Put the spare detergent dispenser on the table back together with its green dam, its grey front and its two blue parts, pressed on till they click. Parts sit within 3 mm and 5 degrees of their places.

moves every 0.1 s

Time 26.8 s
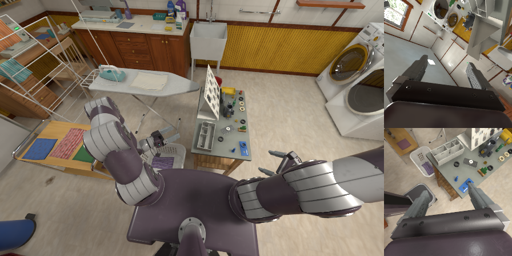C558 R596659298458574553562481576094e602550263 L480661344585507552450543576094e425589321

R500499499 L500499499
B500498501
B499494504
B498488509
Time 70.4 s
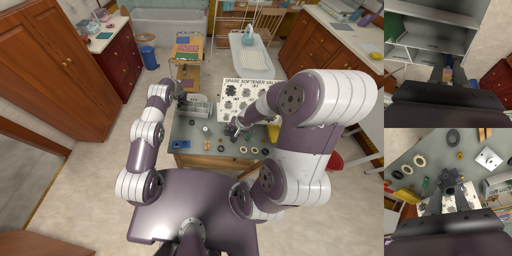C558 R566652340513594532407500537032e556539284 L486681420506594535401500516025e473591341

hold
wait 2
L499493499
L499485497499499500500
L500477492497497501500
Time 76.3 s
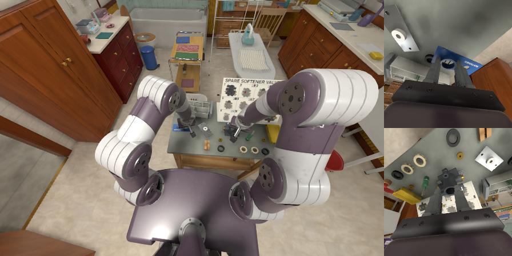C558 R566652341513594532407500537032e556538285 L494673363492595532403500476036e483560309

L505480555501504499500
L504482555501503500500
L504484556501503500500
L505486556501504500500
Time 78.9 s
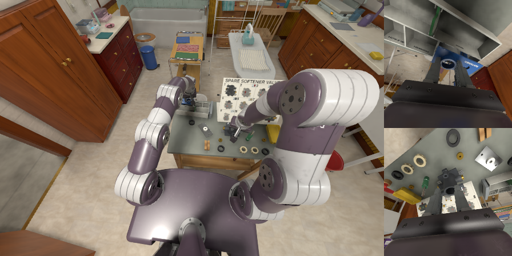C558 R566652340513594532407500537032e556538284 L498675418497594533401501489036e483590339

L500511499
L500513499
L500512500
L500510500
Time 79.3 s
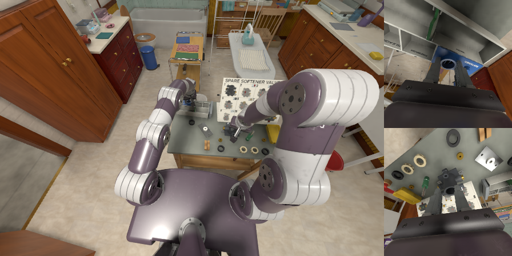C558 R566652341513594532407500537032e556538285 L499678419496594534401500489036e483593340

L499513500
L499515501
L499516501
L499515501
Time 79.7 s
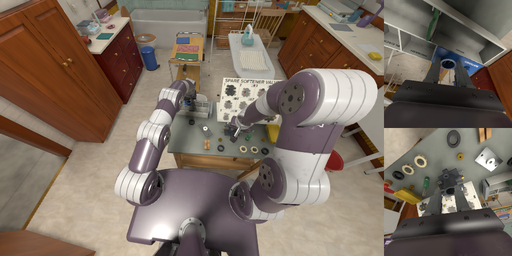C558 R566652341513594532407500537032e556538287 L499679420496594534401500489036e483595342

L499510500
L500504499
L500500498
L500497498
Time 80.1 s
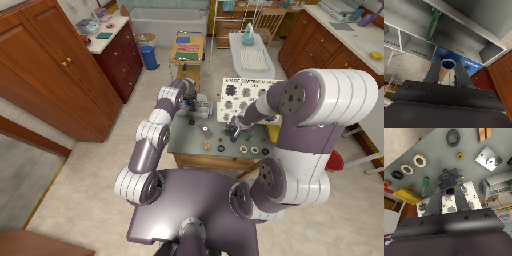C558 R566652341513594532407500537032e556538285 L499678418496594534401500489036e483593339

L500496498
hold
hold
hold
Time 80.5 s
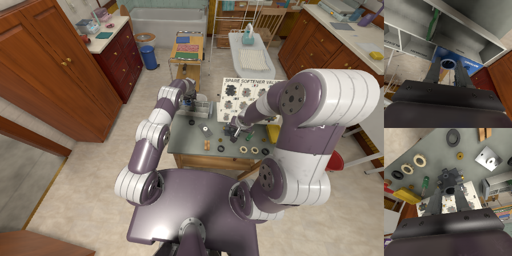C558 R566652340513594532407500537032e556538284 L499678418496594533401500489036e483592339

hold
hold
L500499499
L500500499
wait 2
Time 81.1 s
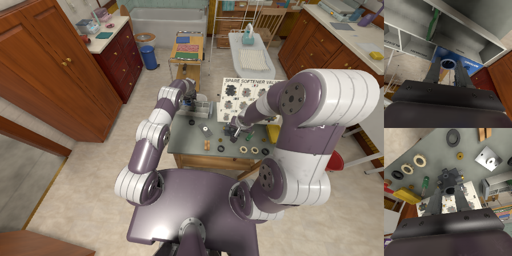C558 R566652340513594532407500537032e556538284 L499678418496594533401500489036e483593339

L499499498500500500518
hold
hold
hold
hold
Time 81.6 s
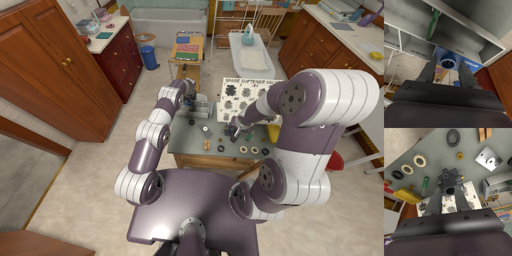C558 R566652340513594532407500537032e556538284 L499678418496594533401500489054e483593339

L500499499
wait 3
L499492499
L499484498
L498472493500503500500
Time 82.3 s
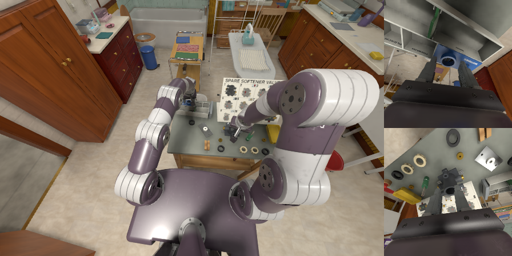C558 R566652340513594532407500537032e556538284 L499675418497594533401500489054e483590339

L497463486500507500500
L495457476500511500500
L493457468500513500500
L491461464500513500500
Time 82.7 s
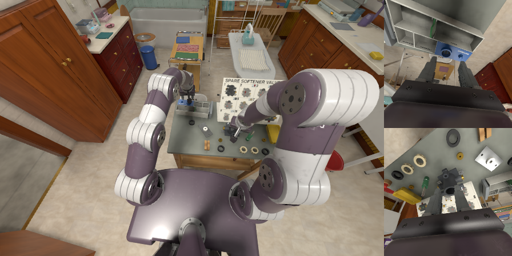C558 R566652340513594532407500537032e556538284 L497660410501594534400500503054e480571331

L492467465499513500500
L495478474499511500500
L497488484499507500500
L498495493499504500500
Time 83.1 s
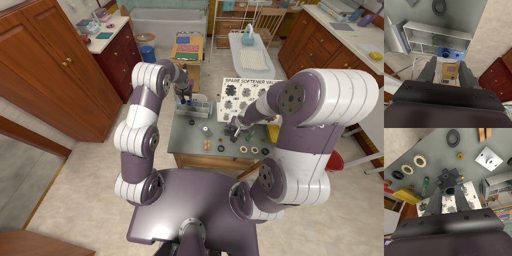C558 R566652341513594532407500537032e556538285 L495650399506594534402500518054e476559323

hold
hold
hold
hold
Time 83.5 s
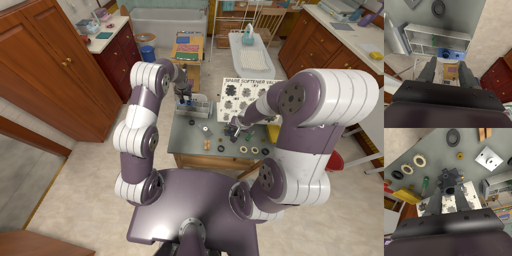C558 R566652340513594532407500537032e556538284 L494650399507594533402500519054e476558322

hold
L500499499
hold
hold
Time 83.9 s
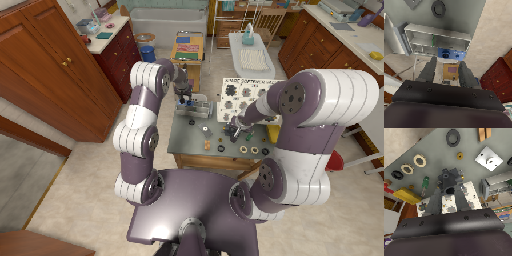C558 R566652340513594532407500537032e556538284 L494650399507594533402500519054e476558323

hold
hold
hold
hold
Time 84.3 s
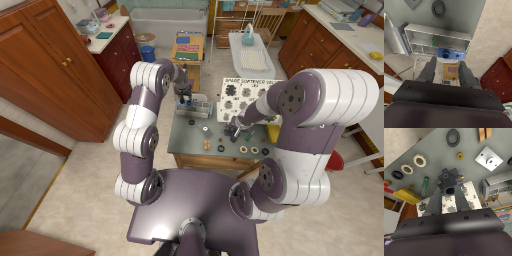C558 R566652340513594532407500537032e556538284 L494650399507594533402500519054e476558323

done
